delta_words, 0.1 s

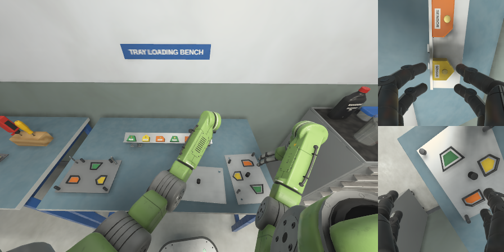R 416 607 313, 0 100 0, -88 0 47, 126, tips 18 -74 147, 18 74 147, -18 74 147, -18 -74 147. L 89 624 515, 1 92 40, 2 -40 92, 44, tips 18 30 147, 18 -30 147, -18 -30 147, -18 30 147. Base. Camera 744, 0 71 70, 100 0 0

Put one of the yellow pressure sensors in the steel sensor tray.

R left 1m500500500r500500500 L left 1 open 1t500500500i500500500m500500500r500500500 B500500500
